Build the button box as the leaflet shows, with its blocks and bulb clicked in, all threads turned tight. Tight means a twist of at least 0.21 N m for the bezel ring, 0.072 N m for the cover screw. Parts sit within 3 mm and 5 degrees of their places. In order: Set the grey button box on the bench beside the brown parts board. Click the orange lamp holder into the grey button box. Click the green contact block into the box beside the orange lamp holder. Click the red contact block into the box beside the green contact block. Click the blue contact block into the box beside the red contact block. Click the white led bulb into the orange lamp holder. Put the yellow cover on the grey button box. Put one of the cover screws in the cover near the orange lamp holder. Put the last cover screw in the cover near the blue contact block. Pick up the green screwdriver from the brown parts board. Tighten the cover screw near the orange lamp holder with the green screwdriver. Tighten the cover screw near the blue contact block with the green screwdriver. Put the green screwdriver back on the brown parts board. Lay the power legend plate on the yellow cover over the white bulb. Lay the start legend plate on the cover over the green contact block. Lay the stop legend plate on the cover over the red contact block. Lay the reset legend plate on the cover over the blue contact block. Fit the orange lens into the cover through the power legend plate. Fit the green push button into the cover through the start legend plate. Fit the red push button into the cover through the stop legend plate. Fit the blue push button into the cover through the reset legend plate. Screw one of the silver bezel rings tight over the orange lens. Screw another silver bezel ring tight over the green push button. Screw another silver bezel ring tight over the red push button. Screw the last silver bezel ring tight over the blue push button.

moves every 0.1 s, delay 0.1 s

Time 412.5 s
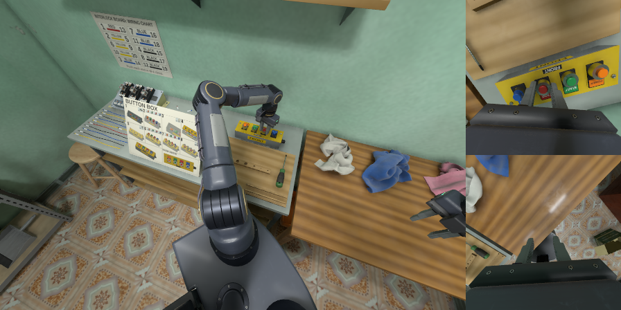C555 R634626274500600500544500410039e597547207 L542670405500600500427500569029e480587364 E560555

L500499499501500500510
L500499499501500500509
hold
hold
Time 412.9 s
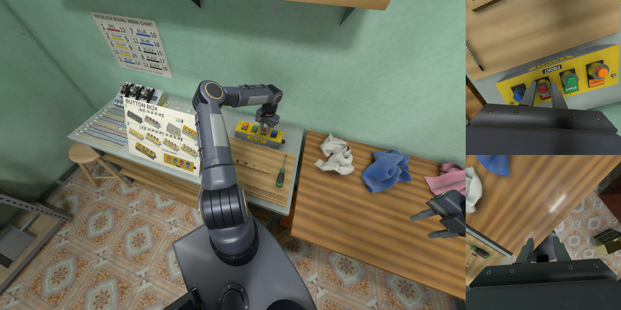C555 R634626274500600500544500410039e597547207 L542670405500600500427500569030e480586364 E560555

hold
hold
L499498499500496500500e500503501
L499498499500476500500e502500500
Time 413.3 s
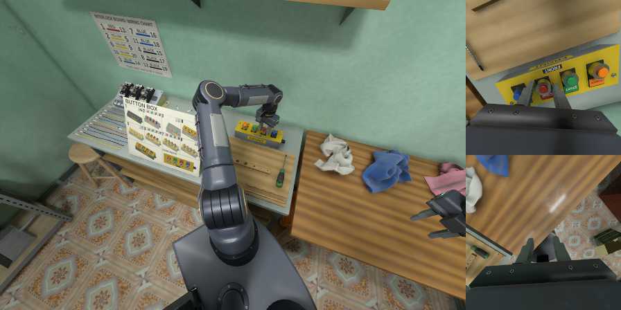C555 R633626274500600500544500410039e597547207 L542670405500600500427500569038e480586364 E560555

L499499499500454500500
L500499499500443500500
L500499498500439500500e507492499
L500498499500439500500
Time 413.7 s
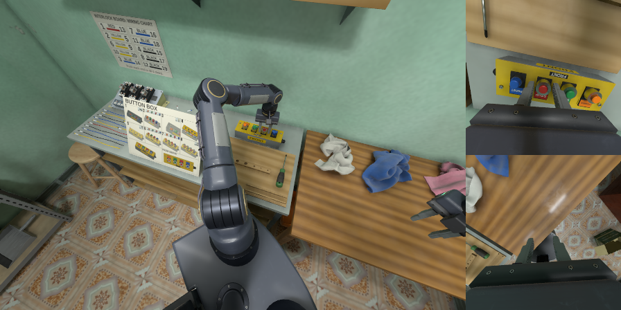C555 R633626274500600500544500410039e597547207 L542670405500600500401500513038e481584363 E560555

L500499498500438500500
L500499499500439500500e508492498
L499499499500439500500
L500499499500439500500
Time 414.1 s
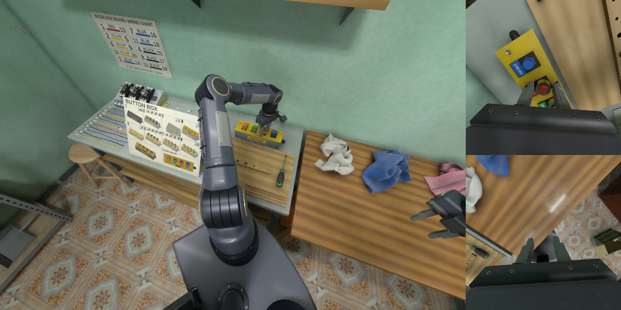C555 R633626274500600500544500410039e597547207 L542670405500600500420500441038e483580362 E560555

L500498498500439500500e509492497
L500498499500439500500
L499499499500438501500
L500499499500440500500e509493498
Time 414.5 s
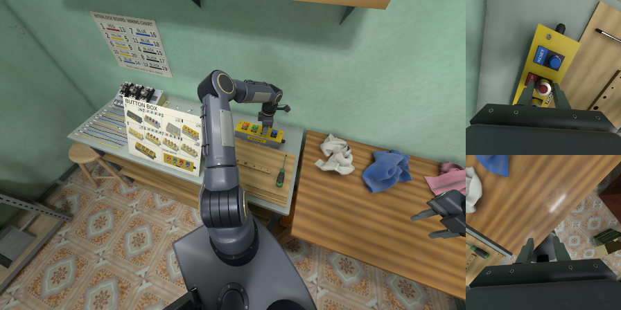C555 R633626274500600500544500410039e597547207 L542670405500600500504500400038e487576361 E560555

L500498499500439500500
L499499499500440500500
L500499499500438500500e511493496
L500499498500440500500
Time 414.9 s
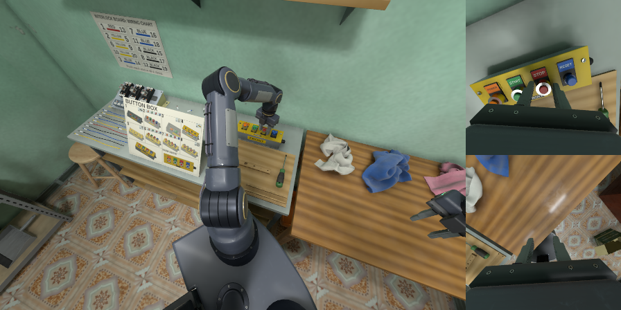C555 R633626274500600500544500410039e597547207 L542670405500600500579500438038e491573359 E560555

L500498499500438500500
L499498499500438500500e510493497
L499499499500439500500
L499499498500440500500
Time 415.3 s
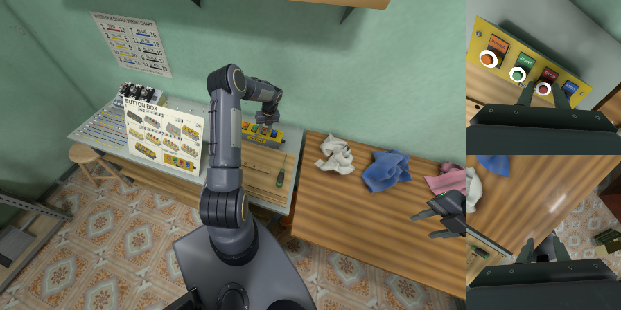C555 R633626274500600500544500410039e597547207 L542670405500600500599500511038e495569357 E560555

L500499499500440500500
L500498499500439500500e512495495
L500499499500439500500
L499499498500439500500
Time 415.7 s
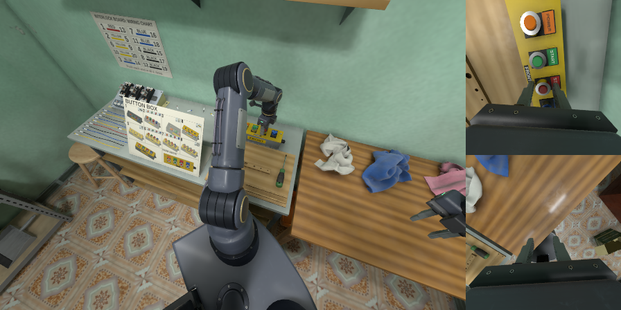C555 R633626274500600500544500410039e597547207 L542670405501600500549500587038e500567355 E560555

L500499498500438500500e513495495
L500498499501439501500
L499499499500442501500
L500499499500453500500
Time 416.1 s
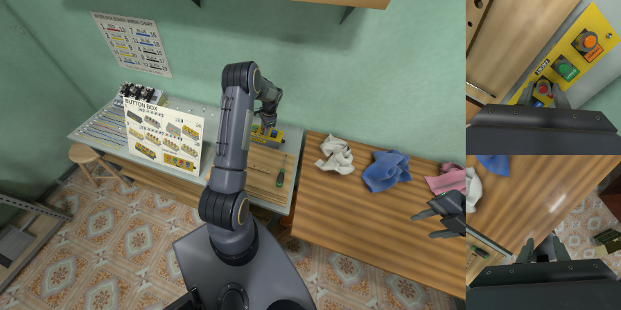C555 R633626274500600500544500410039e597547207 L542670405500600500464500593038e505564353 E560555

L499499499500464500500
L500499499501471500500e515497494
L500499498500473500462e524496491
L500499498500480500500e525497490
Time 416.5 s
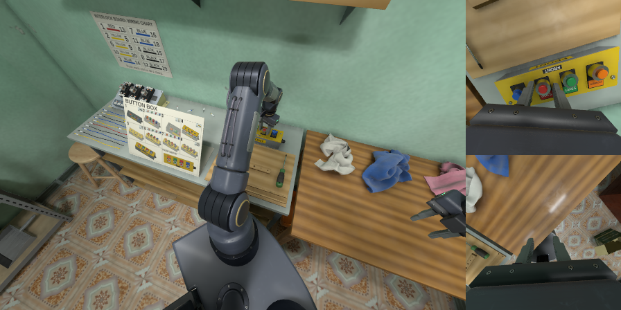C555 R633626274500600500544500410039e597547207 L542670405500600500423500563038e510563351 E560555

hold
L499499499
L499499499500500500500
hold
hold
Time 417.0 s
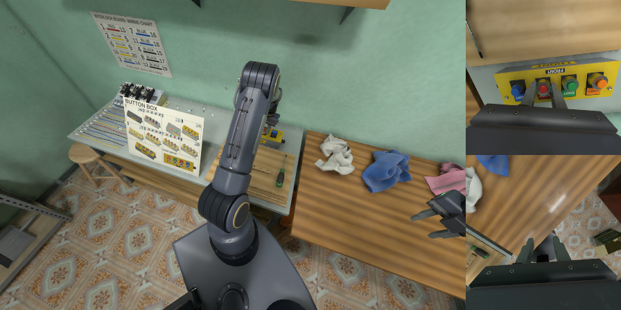C555 R633626274500600500544500410039e597547207 L542670405500600500415500552028e516562349 E560555

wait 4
L498499499500524500500e503501500
L498499499500548500500
L498499499500560500500
L498499499500561500500
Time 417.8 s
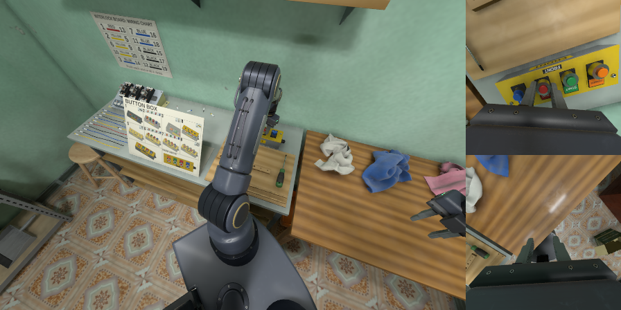C555 R633626274500600500544500410039e597547207 L542670405500600500435500576028e516562349 E560555

L499499499500561500500
L499499499500560500500
L499499500500560500500
L499499500500560500500e484506508
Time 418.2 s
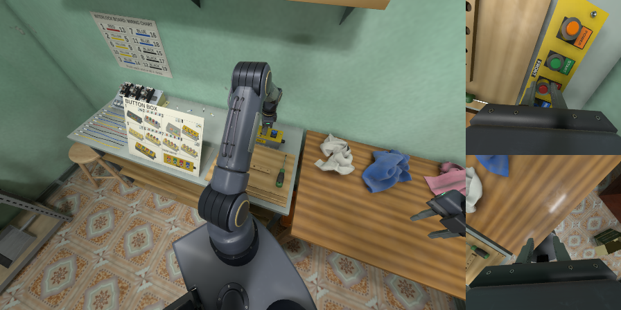C555 R633626274500600500544500410039e597547207 L542670405500600500505500600028e511563351 E560555

L499499500500560500500
L499499500500561500500
L499499500500560500500
L499499500500560500500
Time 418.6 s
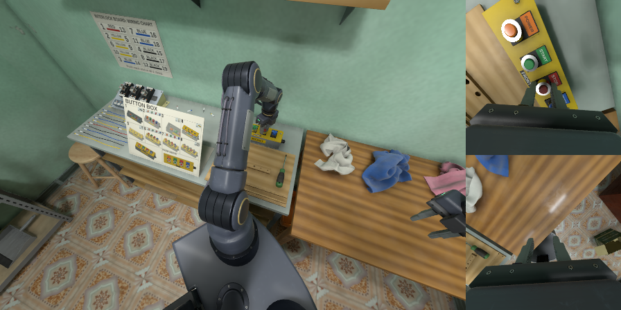C555 R633626274500600500544500410039e597547207 L542670405500600500584500554028e505565353 E560555

L499499500500561500500
L499499500500559500500e487508507
L500499499500560500500
L500499499500561500500
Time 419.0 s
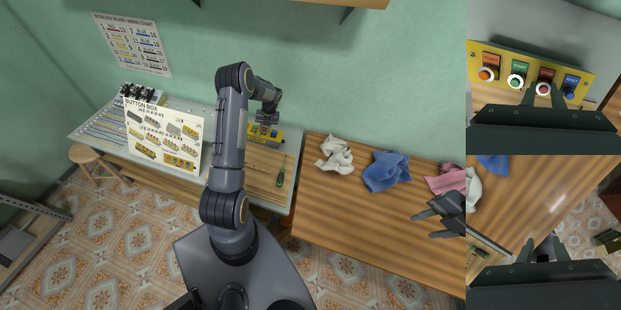C555 R633626274500600500544500410039e597547207 L542670405500600500596500472028e500567355 E560555

L500499499500560500500
L500499499500559500500
L500499499500560500500e489510506
L500499499500559500500
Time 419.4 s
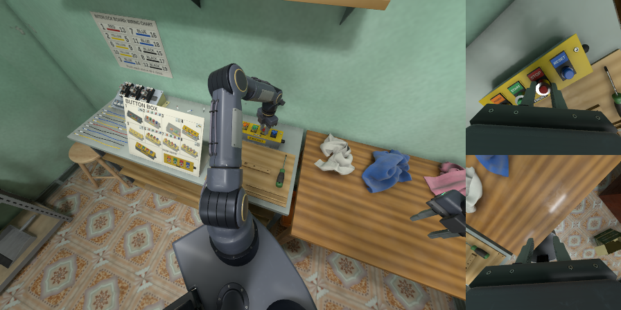C555 R633626274500600500544500410039e597547207 L542670405500600500541500409028e495569357 E560555

L500499499500560500500
L500499499500559500500
L500499499500561500500
L500499499500560500500e490511505
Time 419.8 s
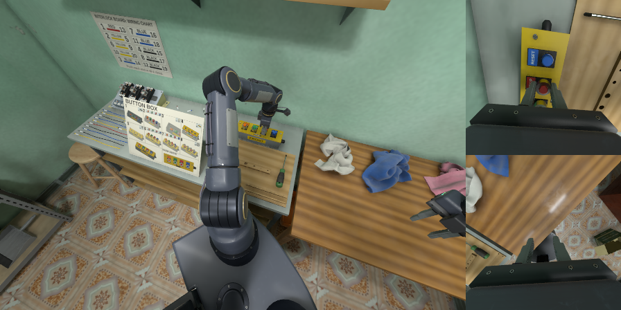C555 R633626274500600500544500410039e597547207 L542670405500600500459500409028e491573359 E560555

L500499499500561500500
L500499499500560500500
L500499499500560500500
L500499498500560500500e489514505
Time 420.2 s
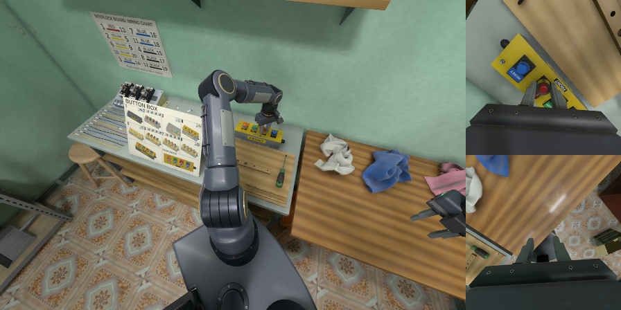C555 R633626274500600500544500410039e597547207 L542670405500600500404500471028e487577361 E560555

L499499499500560500500
L499499499500557500500
L499499499500537500500
L499499499500515500500
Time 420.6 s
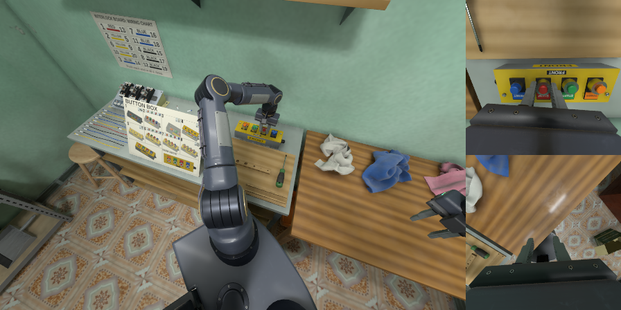C555 R633626274500600500544500410039e597547207 L542670405500600500410500544028e483581362 E560555

hold
hold
L500499499500499500510
hold
hold
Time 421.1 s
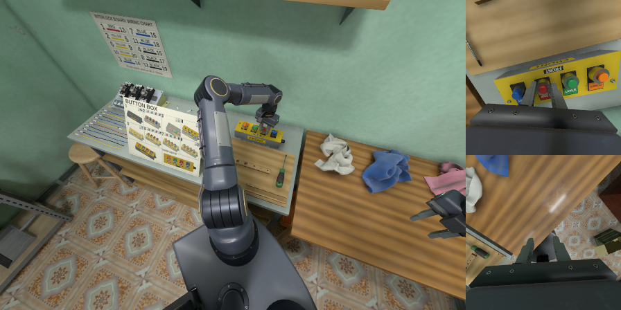C555 R633626274500600500544500410039e597547207 L542670405500600500422500563028e483581362 E560555

hold
L500499498500496500500e499503501
L500499498500476500500e502500500
L499499498500454500500
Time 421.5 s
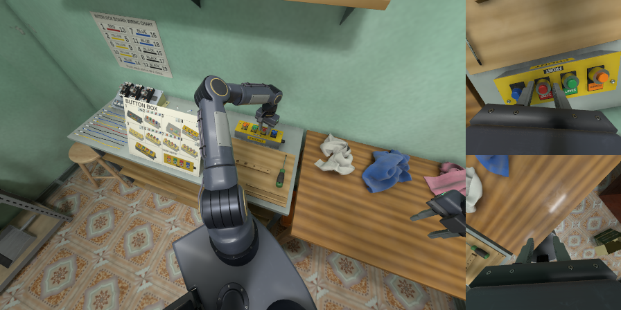C555 R633626274500600500544500410039e597547207 L542670405500600500421500561038e482582363 E560555

L500498499500442500500
L500498499500440500500
L500499499500439500500e508493498
L500499499500439500500
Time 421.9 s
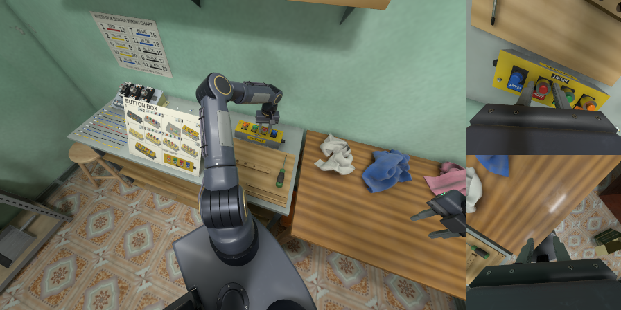C555 R633626274500600500544500410039e597547207 L542670405500600500400500493038e485578361 E560555

L500499499500438500500
L500498499500439500500
L500498498500439500500e509493497
L500499499500440500500
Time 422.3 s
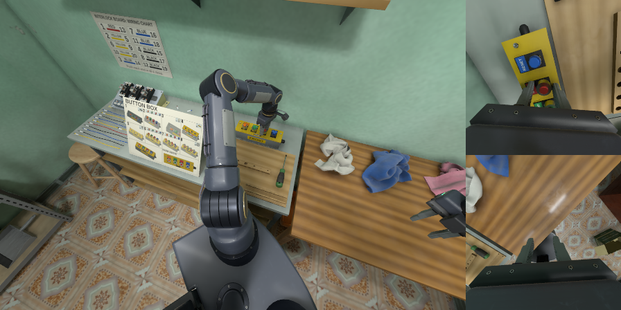C555 R633626274500600500544500410039e597547207 L542670405500600500442500419038e489575360 E560555

L499499499500438500500
L499498499500439501500
L500498499500439500500
L500499499500440500500e510495497
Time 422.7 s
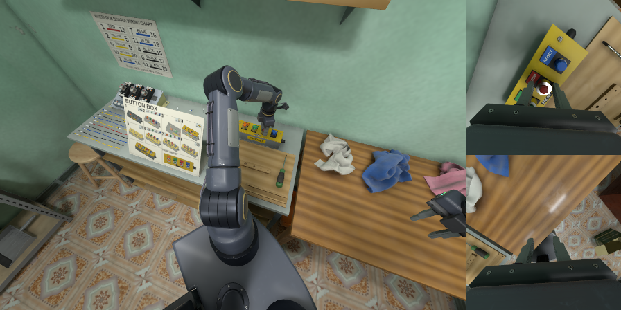C555 R633626274500600500544500410039e597547207 L542670405500600500514500401038e493571358 E560555

L499499499500439500500
L499499499500438500500
L499499499500438500500
L500499498500439500500
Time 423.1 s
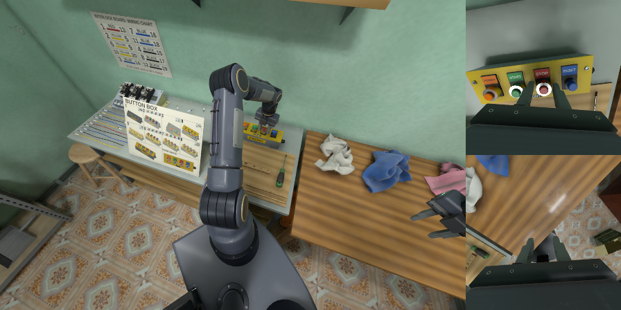C555 R633626274500600500544500410039e597547207 L542670405500600500589500455038e497568356 E560555

L500499498500440500500e511496496
L500499498500440500500
L499499499500439500500
L499498499500440500500
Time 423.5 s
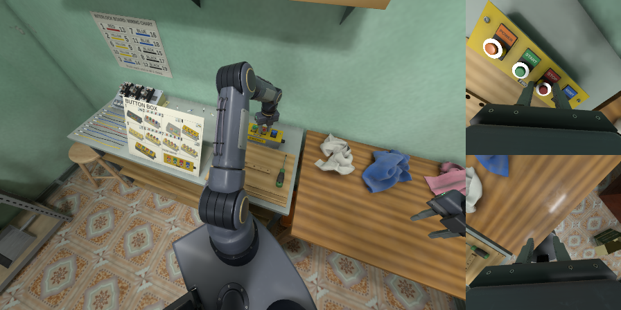C555 R633626274500600500544500410039e597547207 L542670405500600500596500529038e502566354 E560555

L499498499500439500500
L500499498500439500500e513497496
L500499498501438500500
L500499499500438501500
